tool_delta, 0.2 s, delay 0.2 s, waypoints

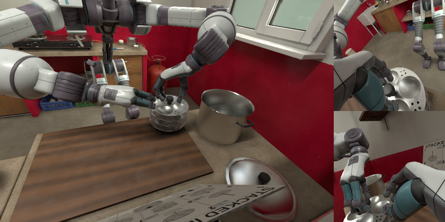R -47 309 485, 67 54 51, 72 -31 -62, 14, tips 21 41 153, 34 75 155, 9 75 155. L 45 325 558, 2 100 0, 97 -2 -24, 49, tips 21 -23 153, 34 -92 154, 9 -92 154. Base. Camera 480, 5 58 81, 100 -8 0

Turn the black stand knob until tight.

R500500499500500500501t500500500i500500500m500500500 L500499498502499443501t500499500i500500500m500500500 B501500500
